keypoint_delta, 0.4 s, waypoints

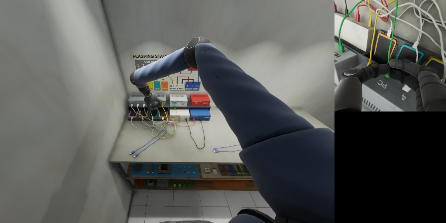R -99 635 807, 28 92 28, -90 35 -25, 0, tips 0 -12 158, 15 7 160, -15 9 160. Base. Camera 760, 0 65 76, 100 0 0

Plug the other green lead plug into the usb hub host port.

R501502503501499501501499501t500503498i500498498m500497499 B500500500
